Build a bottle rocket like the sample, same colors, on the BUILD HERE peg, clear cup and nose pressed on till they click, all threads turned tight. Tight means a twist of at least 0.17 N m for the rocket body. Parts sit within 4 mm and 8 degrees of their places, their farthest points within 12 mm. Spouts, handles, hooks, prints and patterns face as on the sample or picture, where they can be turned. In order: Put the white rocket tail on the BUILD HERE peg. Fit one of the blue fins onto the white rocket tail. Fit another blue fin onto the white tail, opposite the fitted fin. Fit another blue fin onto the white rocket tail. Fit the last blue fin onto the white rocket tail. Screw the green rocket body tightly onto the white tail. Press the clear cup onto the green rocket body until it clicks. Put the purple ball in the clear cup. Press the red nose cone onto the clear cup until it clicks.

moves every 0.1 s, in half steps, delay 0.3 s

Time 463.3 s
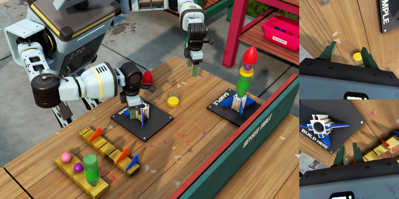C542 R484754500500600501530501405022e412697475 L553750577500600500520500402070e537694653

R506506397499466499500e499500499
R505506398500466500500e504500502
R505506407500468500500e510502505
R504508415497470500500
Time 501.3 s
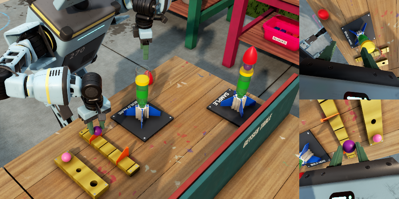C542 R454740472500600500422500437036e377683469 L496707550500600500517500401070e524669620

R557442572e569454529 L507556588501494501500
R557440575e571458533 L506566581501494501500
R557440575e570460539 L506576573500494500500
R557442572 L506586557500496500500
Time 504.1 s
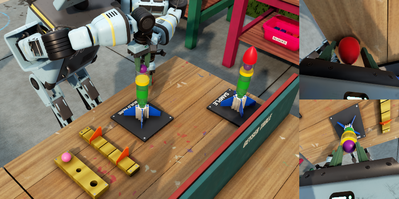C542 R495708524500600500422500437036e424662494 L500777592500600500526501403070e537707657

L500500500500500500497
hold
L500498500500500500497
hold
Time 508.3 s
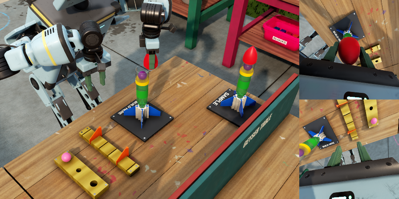C542 R454702487500600500422500437044e380668474 L502704526500600500511500401056e511670599

L494516500
L500522500
L500528500
L500530500e508508506
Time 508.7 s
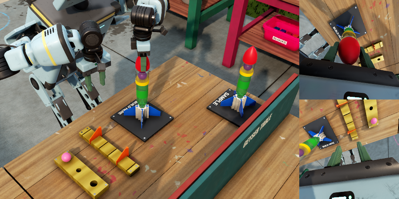C542 R453702487500600500422500437044e380668474 L495707525501600500511500401055e510671598

L501540499501500501500
L501542499
L501538499
L502528496
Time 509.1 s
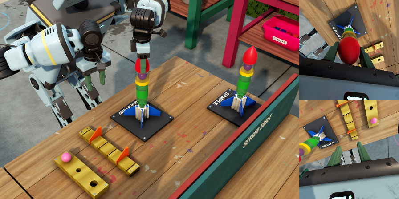C542 R453702487500600500422500437044e380668474 L494709525501600499511499401055e511671598

L502514496
L501502499
L500490500
L500488500
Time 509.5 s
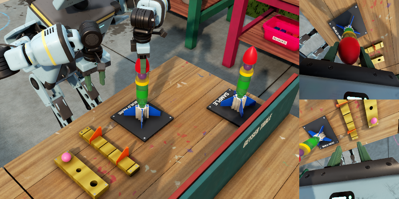C542 R453702487500600500422500437044e380668474 L495709525500600499511499401055e511671598

hold
hold
hold
L500504500500500500490
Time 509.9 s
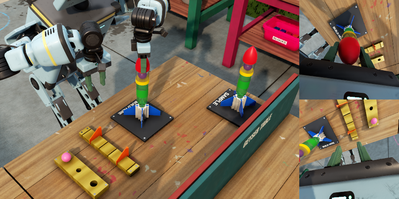C542 R454702487500600500422500437044e380668474 L495708525500600500511500401055e511671598

L500510500500500500515
L500508500
hold
hold
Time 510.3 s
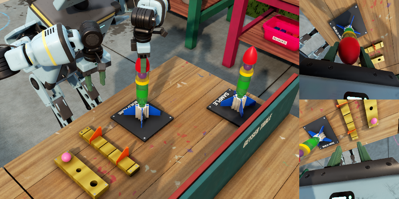C542 R454702487500600500422500437044e380668474 L495708525500600500511500401056e511671598

L503500500
L514498501
L530494503
L548490508
L561488517
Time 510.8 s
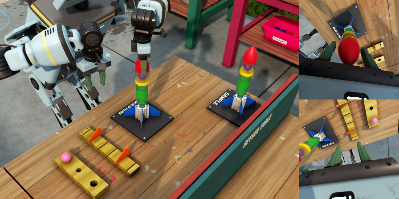C542 R453702487500600500422500437044e380668474 L495709525500600500511500401070e511671598

L565488539
L561488561e542494562
L553490576e546492574
L546492580e538480584
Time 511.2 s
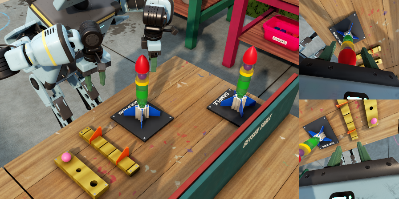C542 R453702487500600500422500437044e380668474 L506706528500600500511500401070e513672601

L540492577e531482582
L536492573e528494572
L528496555e520502552
L518498535
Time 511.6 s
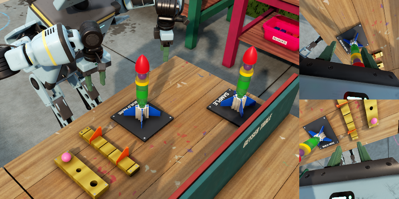C542 R454702487500600500422500437044e380668474 L519704547500600500511500401070e524668621

L509498516
hold
L500500500
hold
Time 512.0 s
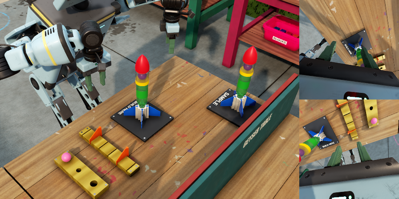C542 R454702487500600500422500437044e380668474 L523703555500600500511500401070e527669629

L499502499500504500460
L499502496500516497460
L499504490500532494460
L498508480499556493469
L494510473498578491500e498508483
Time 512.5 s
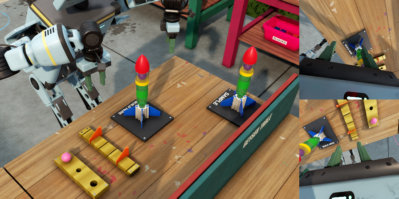C542 R454702487500600500422500437044e380668474 L523703555500600500510500400069e527669629

L493512469495590488500e499508487
L495512467494594487500e502514487
L493512466493596490500e505522490
L492512464490598492500e506522492
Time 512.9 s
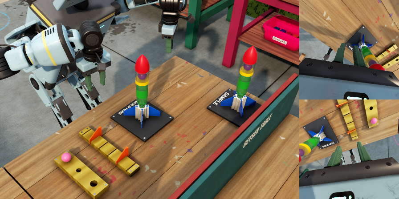C542 R454702487500600500422500437044e380668474 L523705551505600498469499405024e527670626

L490514466489598494500e507522496
L490510466487596495500
L489512467487596498500
L486514467487598501500
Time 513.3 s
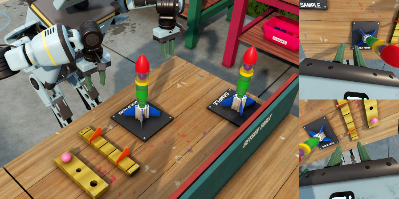C542 R454702487500600500422500437044e380668474 L521708543506599485409499458024e528676624

L486516467489598502500e500534479
Re500494503 L486520470487598504500e496532471
L484532471487598506500e493540466
L484548474491596508500e485542454
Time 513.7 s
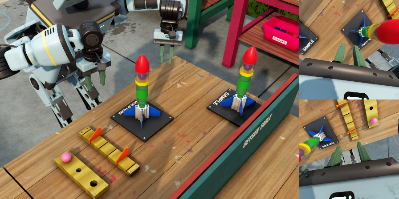C542 R454702487500600500422500437044e380668474 L518710536494597476402499522024e529682622

L486574475494590508500e480550445
L488590478494582508500e477552448
L492606485497564508500e478558458
L495606491498544504500e483554472
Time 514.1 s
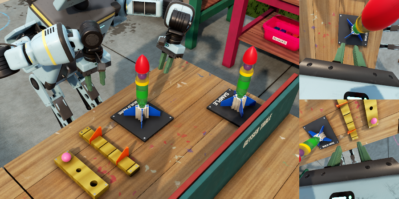C542 R453702487500600500422500437044e380668474 L515718530472594481443499582024e527690613

L497604494499526501500e489550485
L500596497499514501500e493546493
L501572499
L500550500
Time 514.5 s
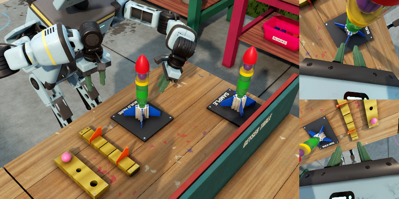C542 R454702487500600500422500437044e380668474 L513740526460592496489500599024e523702604

L500524500
hold
hold
L500500500
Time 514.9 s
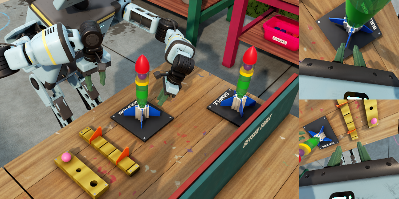C542 R454702487500600500422500437044e380667474 L513757526459591498495500600024e522711603

L499502499
L492516500
L484532501
L479546500
L475552499
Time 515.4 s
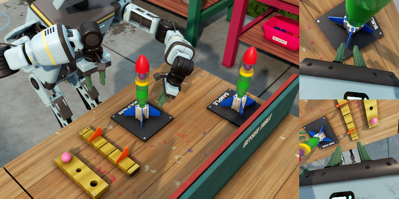C542 R454702487500600500422500437044e380667474 L513757526459591498495500600024e522711603

L476550497
L482538498
L492520500
L499506501
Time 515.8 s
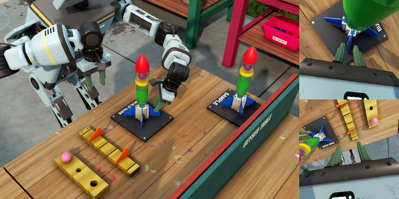C542 R454702487500600500422500437044e380668474 L508768526459591498495500600024e521718603

hold
L500500500500500500497
hold
L500500500500500500497
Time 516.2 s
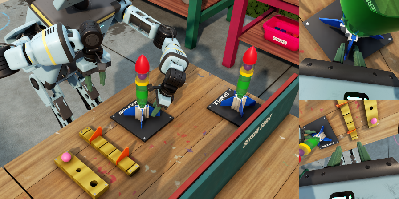C542 R454702487500600500422500437044e380667474 L506772526459591498495500600024e520720604

hold
L500500500500500500497
hold
L500500500500500500497
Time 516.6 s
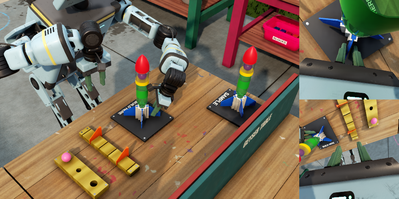C542 R454702487500600500422500437044e380667474 L506772526459591498495500600018e520720604

hold
L500500500500500500497
hold
L500500500500500500497
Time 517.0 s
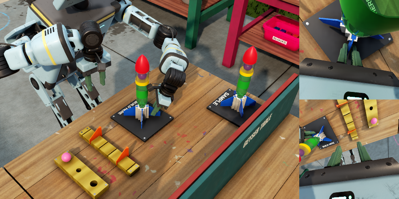C542 R454702487500600500422500437044e380667474 L506772526459591498495500600012e520720604

hold
L500500500500500500522
hold
hold
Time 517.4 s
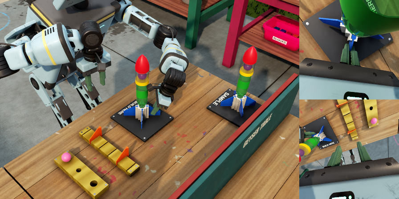C542 R454702487500600500422500437044e380667474 L506772526459591498495500600002e520720604

hold
L500498500
L506488500
L511474501
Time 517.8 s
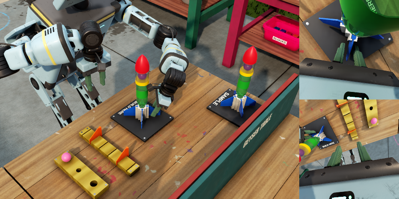C542 R454702487500600500422500437044e380667474 L506772526459591498495500600024e520720604

L520454501e507470496
L531438502e507458496
L542430502e505454493
L551432502
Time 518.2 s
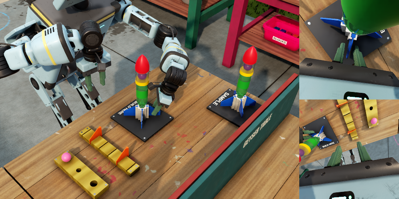C542 R454702487500600500422500437044e380667474 L507769526459591498495500600024e521718604

L558442504
L559454503
L547468501
L530480500
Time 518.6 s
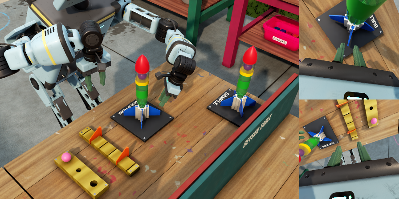C542 R453702487500600500422500437044e380668474 L518753526459591497495500600024e521707602

L515492502
L506498500
hold
hold
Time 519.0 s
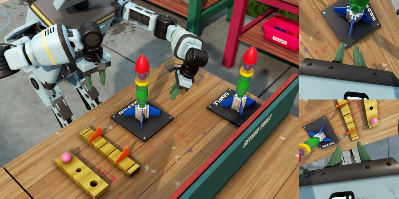C542 R453702487500600500422500437044e380668474 L527747527459591498495500600024e519703599

hold
hold
hold
hold
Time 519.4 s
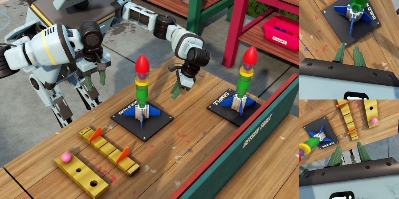C542 R454702487500600500422500437044e380668474 L527747527459591498495500600024e519703598

hold
hold
hold
hold
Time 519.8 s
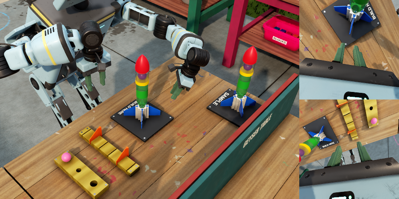C542 R454702487500600500422500437044e380668474 L527747527459591498495500600024e519703598

hold
hold
hold
hold
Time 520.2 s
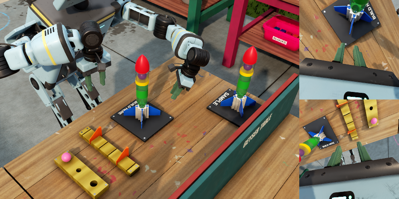C542 R454702487500600500422500437044e380668474 L527747527459591498495500600024e519703598

done
